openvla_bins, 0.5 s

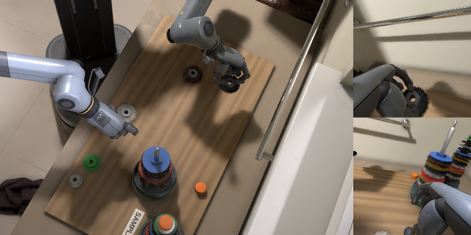R -157 13 1439, 20 7 98, 67 71 -19, 30, tips 18 15 108, 27 78 109, 6 44 75, -13 40 67. L 162 -105 1492, -2 72 69, -97 16 -19, 13, tips 17 -25 108, 25 -64 109, 6 -44 65, -13 -42 58. Base. Camera 1463, 7 -38 -92

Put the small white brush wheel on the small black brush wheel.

128 103 200 129 115 98 80 128 128 128 128 128 128 128 128 128 128 128 128 97 175 59 124 151 186 0 129 127 127 128 129 127 128 127 127 128 127 127 128 128 128
